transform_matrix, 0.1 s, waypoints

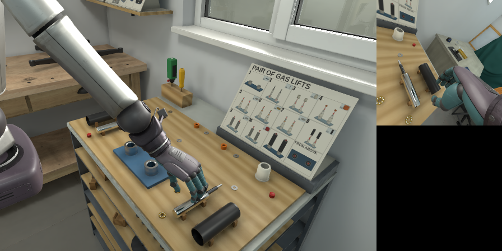R 423 -324 142, 3 -8 -100, 56 -83 8, 35, tips 15 24 124, 21 73 125, 4 74 125, -12 76 122, -28 78 109. Base. Camera 101 -680 629, 57 64 -52, 77 -64 5
matrix: 0.831 0.555 0.028 0.423 0.556 -0.827 -0.081 -0.324 -0.022 0.083 -0.996 0.142; gripper: 0.035; thumb: 0.015 0.024 0.124; index: 0.021 0.073 0.125; middle: 0.004 0.074 0.125; ring: -0.012 0.076 0.122; little: -0.028 0.078 0.109
base: 0.000 0.000 0.000

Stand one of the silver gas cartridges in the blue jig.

matrix: 0.956 0.294 0.020 0.456 0.294 -0.949 -0.113 -0.304 -0.015 0.114 -0.993 0.118; gripper: 0.041; thumb: 0.015 0.019 0.125; index: 0.021 0.075 0.126; middle: 0.004 0.075 0.125; little: -0.027 0.078 0.109
